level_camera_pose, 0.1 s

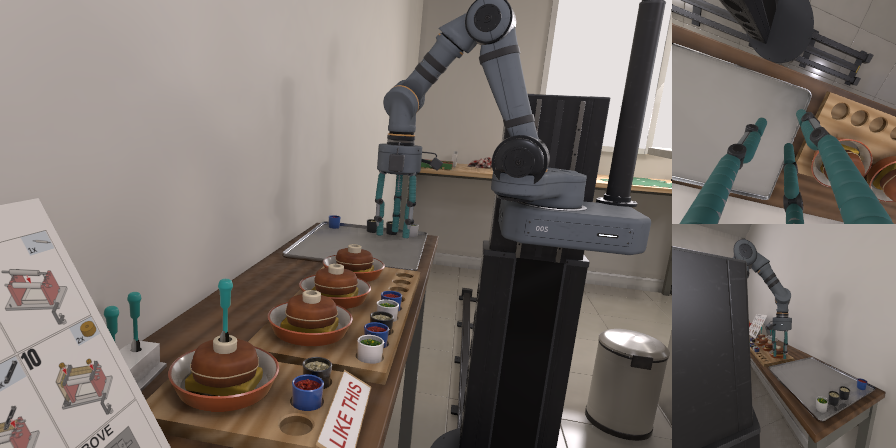R 152 267 1157, 0 100 -1, 74 -1 -68, 54. Base. Camera 359, 1 22 98, 100 -5 0
R538567539500600499574499432054 B500500500

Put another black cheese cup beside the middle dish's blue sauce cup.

R539568553500600500573499432054
